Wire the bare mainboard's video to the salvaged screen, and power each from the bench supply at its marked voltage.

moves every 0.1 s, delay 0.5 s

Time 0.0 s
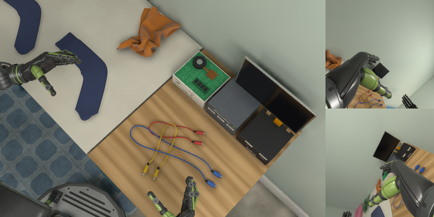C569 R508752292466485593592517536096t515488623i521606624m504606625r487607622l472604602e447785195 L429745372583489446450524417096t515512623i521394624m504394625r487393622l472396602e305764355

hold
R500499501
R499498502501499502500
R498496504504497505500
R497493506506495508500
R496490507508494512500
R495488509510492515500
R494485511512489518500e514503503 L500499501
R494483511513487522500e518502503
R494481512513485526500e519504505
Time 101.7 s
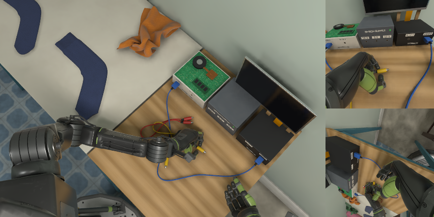C569 R561797304464515592520598492026t515526624i521567625m504567626r488568622l472570609e510757218 L533824337545587478456500410006t518468606i518437608m506457574r490460566l479461560e426786342

Lt500495498i501504498m500500497r500500497l500500498
Lt500494498i501506497l501500497
L499502499t500494498m500500497r500500497
L499498498t500494498m500500497r500500497l501499497
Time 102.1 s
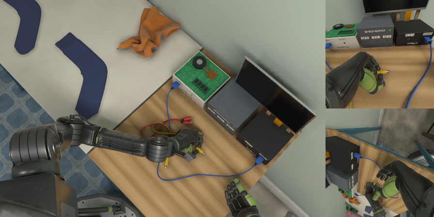C569 R561797304464515592520598492026t515526624i521567625m504567626r488568622l472570609e510757218 L533824337545587478456500410003t518467606i518441608m506457574r490459566l479461560e426786342

L499494498i501505498m500500497
L499490498500500499500m500500497r500500497l500500498
L498488499t500496498i501504499m500500497r500500497l500500498
L498487499t500497499i500502500m500500497l500499498
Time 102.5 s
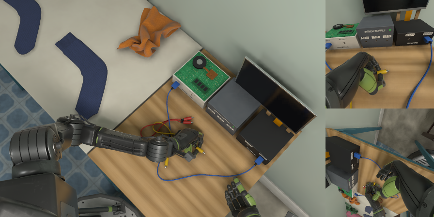C569 R561797304464515592520598492026t515526624i521567625m504567626r488568622l472570609e510757218 L533824337544587478455500411001t518466605i519443607m506457572r490459564l479461558e426786342

L499489499m500499498r500499499
L500493499m500499500
Ll500500501
hold
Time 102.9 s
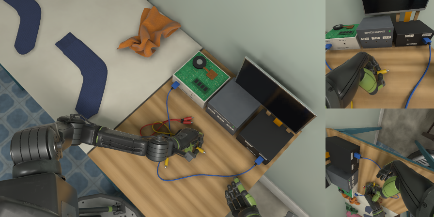C569 R561797304464515592520598492026t515526624i521567625m504567626r488568622l472570609e510757218 L533822337544587477455499411000t518466606i519444607m507457568r490459560l479460555e426786343

hold
L499488499t500494497i501505497m500500501r499500501
L500478499499499500500t500491495i501508495r499499500e506497506
L503475498497495501500t501490495i502509495m500500499r500499499l500499498
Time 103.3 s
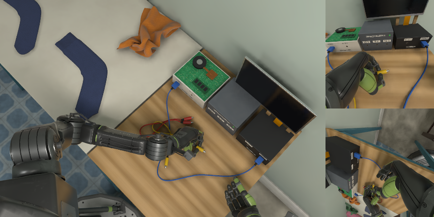C569 R561797304464515592520598492026t515526624i521567625m504567626r488568622l472570609e510757218 L533819337545586477455500411001t518466606i519443608m507456565r490459558l479459553e426786343

L506479496494491502500t501490495m500500497r500499498
L510487495491488503500r500499498
L511495495490486503500m500499498r500499498l500500499
L511499495490485503500
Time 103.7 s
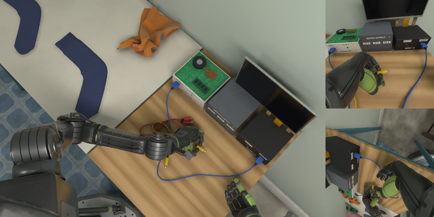C569 R561797304464515592520598492026t515526624i521567625m504567626r488568622l472570609e510757218 L533815337545586477455499411001t518466606i519444608m507456566r490459559l478459554e426785343

L510499495490485503500
L510499494490486503500
L510499494490486502500
L510499495490485501500e520498485
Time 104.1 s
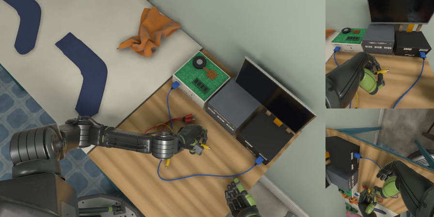C569 R561797304464515592520598492026t515526624i521567625m504567626r488568622l472570609e510757218 L537809335546585475469489406000t518465606i520444607m507456564r490457557l478459552e433786341

L510499495490485501500e519496492
L510499495489486501500e519495497
L510500494489486500500e517494500
L510499494489485499500e515494500
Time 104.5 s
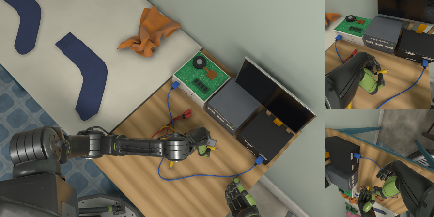C569 R561797304464515592520598492026t515526624i521567625m504567626r488568622l472570609e509757218 L542809333548583472490473404001t518465606i520444607m507455563r490457556l478459551e443788332

L510499495490485499500e514494500
L509499494490486498500e513495500
L510499494489486497500e511495500
L510499494489486497500e510495499
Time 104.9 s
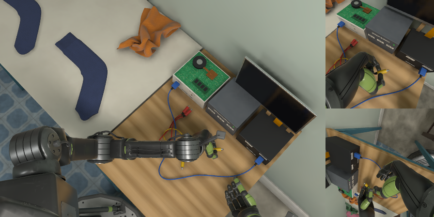C569 R561797304464515592520598492026t515526624i521567625m504567626r488568622l472570609e509757218 L546809332553580471509460409001t518465606i520444607m507455563r490457556l478459551e451787328

L510499495490486497500e510497494
L509500494490485496500e508499488
L509499494490485496500
L509499494491486495500
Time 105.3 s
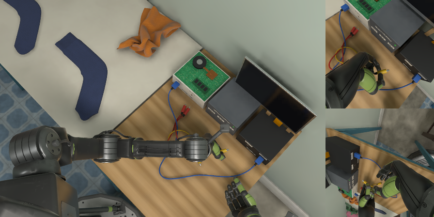C569 R561797304464515592520598492026t515526624i521567625m504567626r488568622l472570609e509757218 L551809329562573471529445422001t518465606i520444607m507455563r490457556l478459551e457784328

L509500494491486495500
L509501494491485495500
L511501496491486495500
L513505502493489496500
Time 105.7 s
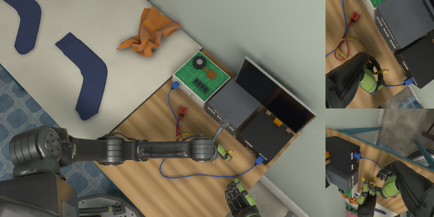C569 R561797304464515592520598492026t515526624i521567625m504567626r488568622l472570609e509757218 L556809327572565475541432439001t518465606i520444607m507455563r490457556l478459551e460783325

L515508508496493497500
L514509511
L511508510t501488494i501511494
L505504507l500499499
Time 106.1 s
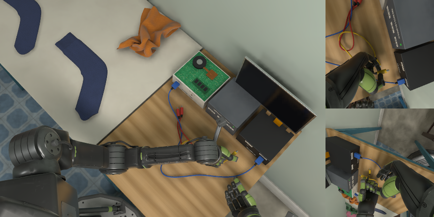C569 R561797304464515592520598492026t515526624i521567625m504567626r488568622l472570609e509757218 L561809325580557484547422459001t518465606i520444607m507455563r490457556l478459551e463783319

Lt500490495i501509495
Lt501490495
Ll501500500
hold
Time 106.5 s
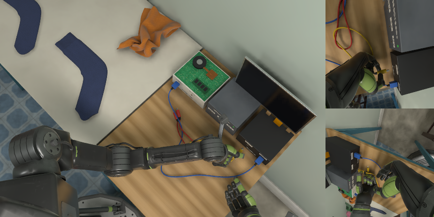C569 R561797304464515592520598492026t515526624i521567625m504567626r488568622l472570609e509757218 L568813329583554488548418467001t518465606i520444607m507455563r490457556l478459551e466781317

hold
L501500499499502501500
L502502500498505501500
L502502501498506502500
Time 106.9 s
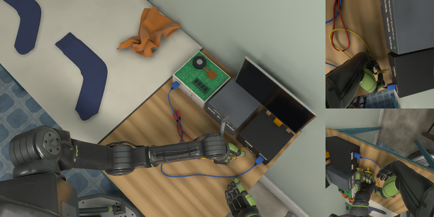C569 R561797304464515592520598492026t515526624i521567625m504567626r488568622l472570609e509757218 L569814330584554488547418467001t518465606i519444607m507455563r490457556l478458550e467781318

L502502501498506502500
L503501502499504501500
L503501503499502501500
L502499502
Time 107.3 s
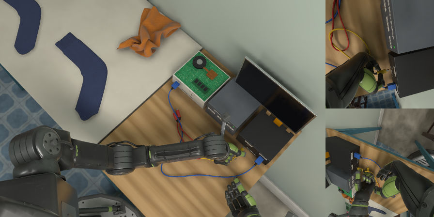C569 R561797304464515592520598492026t515526624i521567625m504567626r488568622l472570609e509757218 L569814330583554485548418467001t518465606i519444607m507455563r490457556l478458551e468780318

hold
hold
L500498501t501489494i502510494
L501498503i502511494
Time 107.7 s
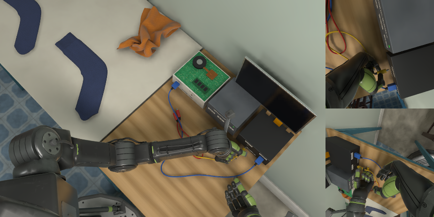C569 R561797304464515592520598492026t515526624i521567625m504567626r488568622l472570609e509757218 L571816331580556478547419465001t518465606i519444607m507455563r490457556l478458551e470779320

L502498503t501488494
L502498503
L502497503
L503497504t502486492i503513492
Lt502484491i503515491
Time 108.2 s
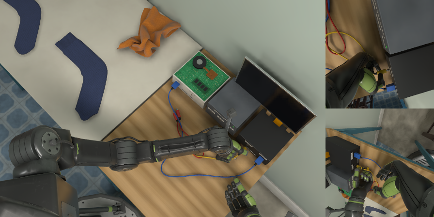C569 R561797304464515592520598492026t515526624i521567625m504567626r488568622l472570609e509757218 L571816331580556478547419466001t518465606i519444607m507455563r490457556l478458551e471778321

Lt503481489i504517489
Lt503479487i504519487
Lt504477485i505521485
Lt504477484i505522484
